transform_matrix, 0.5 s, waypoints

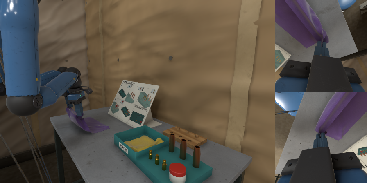R 319 -57 122, 11 -2 -99, 82 57 8, 2. L 358 157 122, 10 -2 -99, -57 82 -7, 3. Base. Camera -63 -849 399, 72 67 -18, 68 -73 0
right matrix: -0.563 0.820 0.105 0.319 0.823 0.568 -0.015 -0.057 -0.072 0.078 -0.994 0.122; gripper: 0.002
left matrix: -0.817 -0.568 0.098 0.358 -0.573 0.819 -0.022 0.157 -0.068 -0.074 -0.995 0.122; gripper: 0.003
base: 0.000 0.000 0.000

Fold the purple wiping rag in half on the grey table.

right matrix: -0.564 0.820 0.094 0.311 0.823 0.568 -0.019 -0.057 -0.069 0.067 -0.995 0.118; gripper: 0.003
left matrix: -0.818 -0.568 0.092 0.350 -0.572 0.820 -0.016 0.159 -0.066 -0.066 -0.996 0.117
